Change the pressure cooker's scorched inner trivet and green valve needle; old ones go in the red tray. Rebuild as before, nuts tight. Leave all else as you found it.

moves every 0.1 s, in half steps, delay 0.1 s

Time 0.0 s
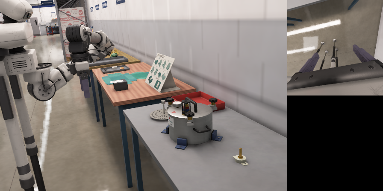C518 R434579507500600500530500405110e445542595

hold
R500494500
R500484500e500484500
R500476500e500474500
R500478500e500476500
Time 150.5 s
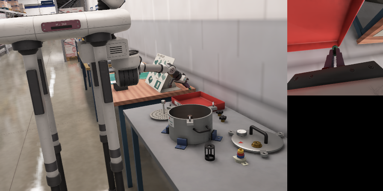C518 R570643725558571541442500582008e461582654

hold
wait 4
R502500499
hold
R500500500
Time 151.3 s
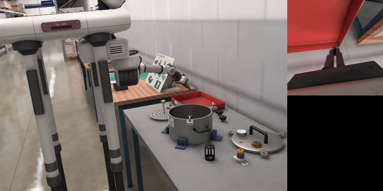C518 R570644725558571541442500582008e461583654

hold
R502508501
R510522501
R512542501
R506560502
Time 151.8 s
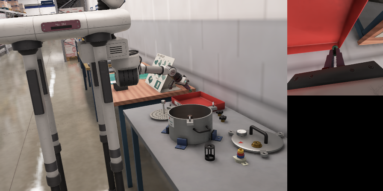C518 R572648725558571541442500582008e463586654

R502566501
R500560500
R500546500
R500530500
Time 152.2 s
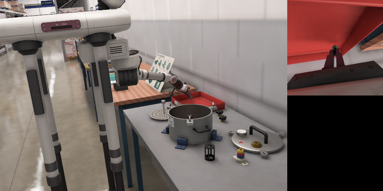C518 R572661725558571541442500582008e466593653

R500516500
hold
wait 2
R500500500500500500518
hold
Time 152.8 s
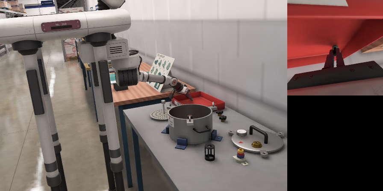C518 R572663725558571541442500582008e466594653

hold
hold
hold
hold
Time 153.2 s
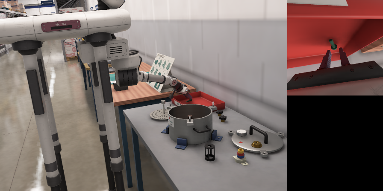C518 R572663725558571541442500582026e466594653

hold
hold
hold
hold
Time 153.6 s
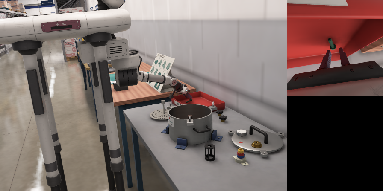C518 R572663725558571541442500582026e466594653

R500482500
R499462498500500500518
R497444491498500501500
R497434476497500503500
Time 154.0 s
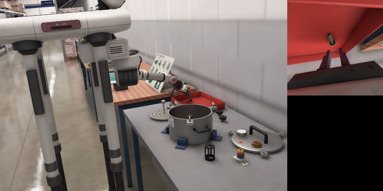C518 R572658725557571541442500582026e465592653

R493436446496500507500
R488446415492500512500e463436499
R485458397490500514500e467436499
R484464393488500513500
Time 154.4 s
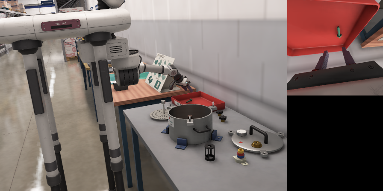C518 R570645711553576538442499582044e459580653

R483472389487500515500
R483472389489500516500
R484478387489500516500
R483480389487500515500
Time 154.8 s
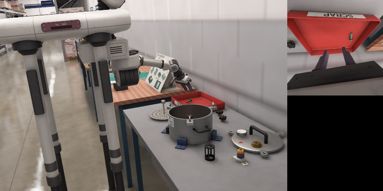C518 R565638684543585531442499581044e452567652

R484480387487500517500
R484480387487500517500
R484484385487500515500
R484486385487500515500
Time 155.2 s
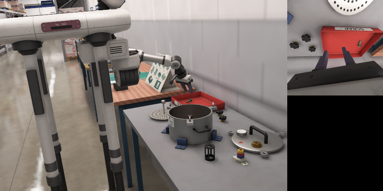C518 R561634660533591524442500581044e453559651

R484486385487500515500
R484486385487500515500
R485486383487502515500
R483490382487502517500
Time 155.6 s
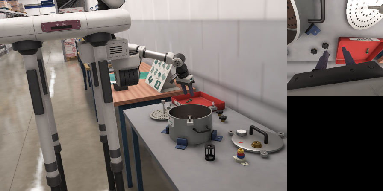C518 R557631639524596517442500581044e457554651

R485492383489500517500
R484492385489500516500
R482494384487500515500
R482498384487500515500
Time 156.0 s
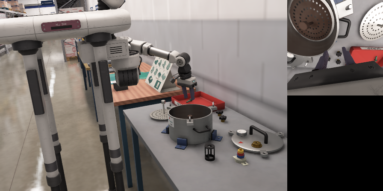C518 R553629614512599510442499581044e467550651

R484506387487500515500
R485510395490500514500
R489518424493500510500
R492520456494500507500
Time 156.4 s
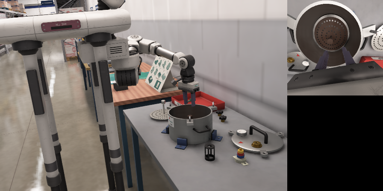C518 R549631589501600502442499581044e486550650

R497514482
R499504496
hold
hold
R500516500
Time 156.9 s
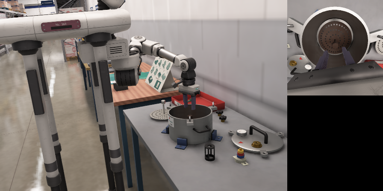C518 R549633587500600500442500581044e487551650

R501534498
R499554498
R500564500
R500556500
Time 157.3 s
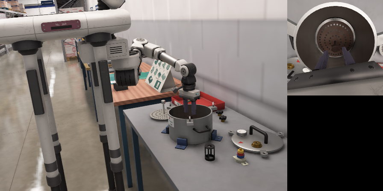C518 R549643587500600500442500581044e491556651

R500538500
R500518500
hold
hold
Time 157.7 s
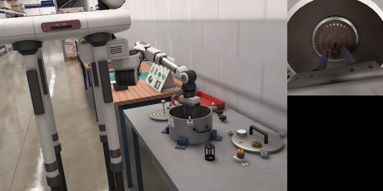C518 R549649587500600500442500581044e492559651

R500500500500500500460
R500500500500500500460
R500500500500500500460
hold
R499500502502500501467
hold
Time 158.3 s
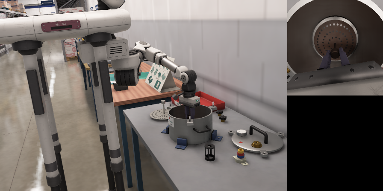C518 R548649587500600500442500581025e492559651

hold
R500500500500500500500
hold
hold
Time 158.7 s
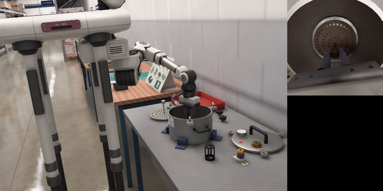C518 R548649587500600500442500581025e492559651

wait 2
R500484500
R500462500
R500430500
R500404500
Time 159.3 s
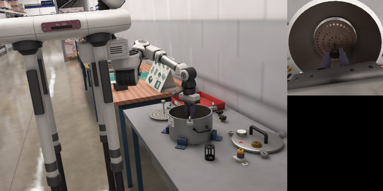C518 R548643587500600500442500581025e491557651

R501392498
R501392498e475472495
R502394501e479496502
R503402505e482490499
